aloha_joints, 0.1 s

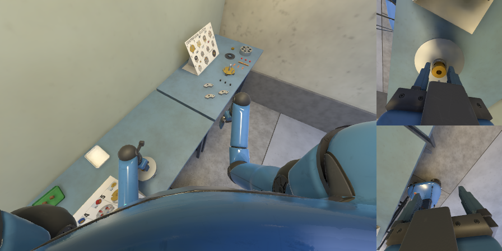R joints 15 11 104 0 -115 -15, 475 -324 179, 0 0 -100, 0 -100 0, 94. L joints -2 -16 119 0 -103 151, 332 208 104, 0 0 -100, 51 86 0, 44. Torso joints 845. Base. Camera 97 -11 895, 50 -8 -86, -17 -99 0
[-0.031, -0.283, 2.085, -0.002, -1.804, 2.639, 0.47, 0.267, 0.192, 1.821, 0.000, -2.011, -0.267, 1.00, 0.845, 0.000, 0.000, 0.000]

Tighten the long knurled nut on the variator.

[-0.031, -0.283, 2.085, -0.003, -1.803, 2.677, 0.21, 0.267, 0.192, 1.821, 0.000, -2.011, -0.267, 1.00, 0.845, 0.000, 0.000, 0.000]
